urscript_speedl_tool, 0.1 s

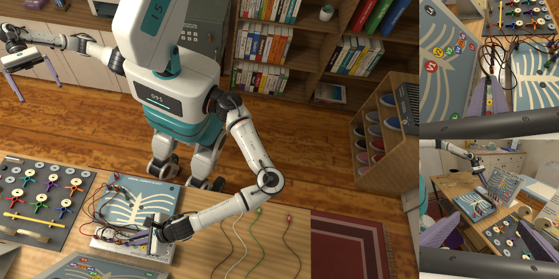R -630 793 711, 50 44 -75, -83 0 -56, 128. L -249 1018 211, -72 70 0, 0 0 100, 11. Base. Camera 1145, 2 84 53, 100 -2 0

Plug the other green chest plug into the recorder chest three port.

speedl(in_tool([0.000, 0.000, 0.000, 0.00, 0.00, 0.00]), a=5) # right
rq_move(0) # right
speedl(in_tool([-0.046, -0.002, 0.038, 0.00, 0.00, 0.00]), a=5) # left
rq_move(255) # left
set_base([0.000, 0.000, 0.00])
